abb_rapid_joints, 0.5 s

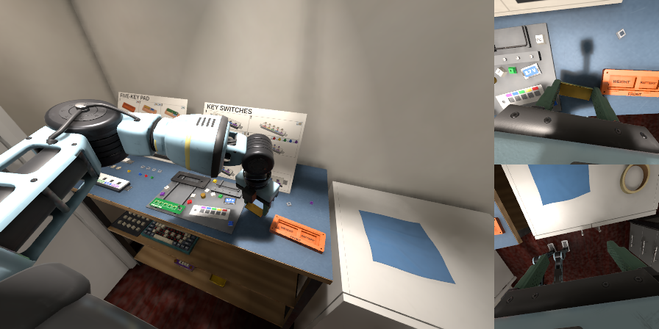R joints -4 114 41 115 -68 89 -141, 414 -378 199, 0 0 -100, 0 -100 0, 110. L joints 128 27 -107 101 90 -76 54, 519 107 66, 14 2 -99, -32 -94 -7, 59. Torso joints 411. Base. Camera 194 28 472, 76 25 -60, 32 -95 0
T_ROB_R: MoveAbsJ [-4.0,113.7,40.9,115.2,-68.1,88.8,-141.0], vmax, fine, tool0;
T_ROB_R: g_MoveTo 110.0;
T_ROB_L: MoveAbsJ [127.8,27.0,-106.8,101.0,90.0,-75.9,54.5], vmax, fine, tool0;
T_ROB_L: g_MoveTo 59.3;
Set_torso [411.0];
Set_base [0.0,0.0,0.0];

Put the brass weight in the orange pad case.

T_ROB_R: MoveAbsJ [-4.6,113.9,40.7,115.3,-68.3,88.2,-140.9], vmax, fine, tool0;
T_ROB_L: MoveAbsJ [123.8,10.0,-105.4,91.4,86.6,-77.1,72.6], vmax, fine, tool0;
T_ROB_L: g_MoveTo 54.0;
Set_torso [414.7];
Set_base [-0.2,0.1,0.0];
